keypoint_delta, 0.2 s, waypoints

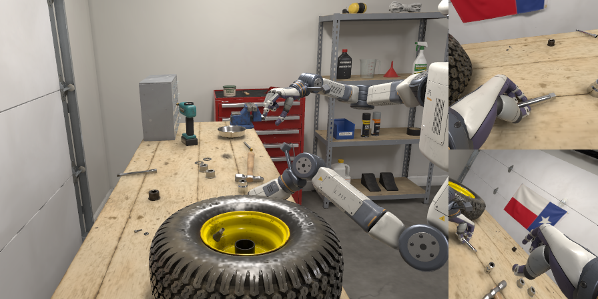R 158 271 1279, -47 82 -33, -67 -58 -47, 34, tips 14 13 124, 15 81 126, 6 44 74, -10 40 66, -21 39 59. L 83 496 1016, -15 87 48, 95 0 31, 2, tips 15 -34 124, 16 -58 125, 6 -44 72, -10 -40 63, -21 -39 57. Base. Camera 511, -1 29 96, 100 2 0

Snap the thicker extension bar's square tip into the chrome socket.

R500500500503503502497497498t500500500i500501500m500500500r500500500l500500499 L500500500496500498504500501t504472488i505526487m500500497r500500497l501499498 B500500500
